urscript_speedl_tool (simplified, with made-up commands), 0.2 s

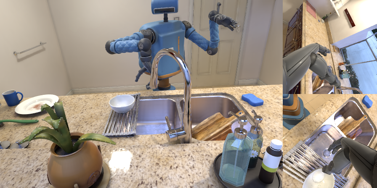R -27 426 1010, -58 81 -7, 81 59 1, 57, tips 17 10 124, 27 84 124, 6 83 125, -16 84 121. L 565 165 1344, -41 2 -91, -85 -38 37, 96, tips 17 13 122, 29 -106 123, 6 -107 125, -18 -107 121. Camera 792, -4 44 90, 100 8 0

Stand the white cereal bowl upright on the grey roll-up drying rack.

right: speedl(in_tool([0.038, 0.003, -0.032, 0.03, -0.07, 0.02]), a=5)
right: rq_move(102)
right: set_thumb([0.000, 0.000, 0.000])
right: set_index([0.000, 0.000, 0.000])
right: set_middle([0.000, 0.000, 0.000])
right: set_ring([0.000, 0.000, 0.000])
left: speedl(in_tool([0.000, -0.002, 0.002, 0.00, 0.00, 0.00]), a=5)
left: rq_move(0)
left: set_thumb([0.000, 0.000, 0.000])
left: set_index([0.000, 0.000, 0.000])
left: set_middle([0.000, 0.000, 0.000])
left: set_ring([0.000, 0.000, 0.000])
